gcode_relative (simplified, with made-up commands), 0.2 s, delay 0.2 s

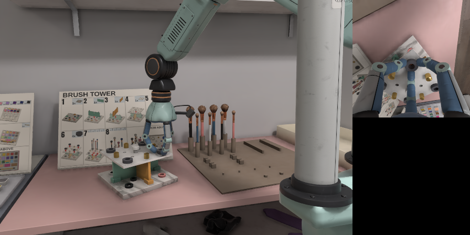R 423 349 107, -1 4 -100, -71 70 3, 23, tips 0 -19 146, 18 10 146, -16 9 146. Base. Camera -365 461 369, 96 -20 -20, -21 -98 -2

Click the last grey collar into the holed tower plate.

G91 G1 X0.0 Y0.0 Z0.0 A0.0 B0.0 C0.0 S30.6
M100 (thumb) 0.0 -3.4 0.1
M100 (index) 2.1 1.3 0.1
M100 (middle) -2.9 1.8 0.3
